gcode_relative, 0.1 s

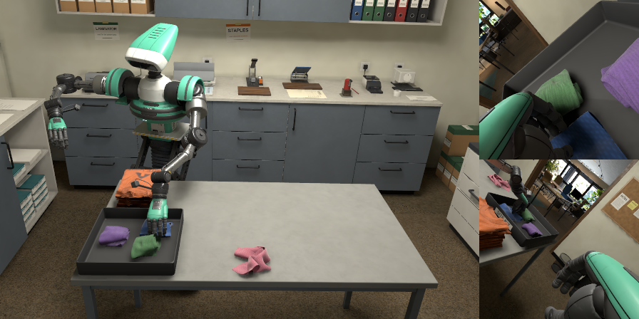R 474 -249 218, 24 21 -95, 71 64 31, 26, tips 15 26 125, 21 68 125, 4 68 125, -13 68 122, -28 70 110. L 717 313 30, 3 0 -100, -96 -27 -3, 20, tips 15 -29 125, 21 -64 125, 4 -64 125, -13 -64 122, -28 -66 109. Base. Camera 1909 976 1012, -87 -24 -44, -28 96 3

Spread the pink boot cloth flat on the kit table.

T1 G91 G1 X0.0 Y0.0 Z0.0 A0.0 B0.0 C0.0 S26.6
T2 G91 G1 X2.9 Y1.2 Z3.3 A0.5 B-1.4 C0.0 S24.4
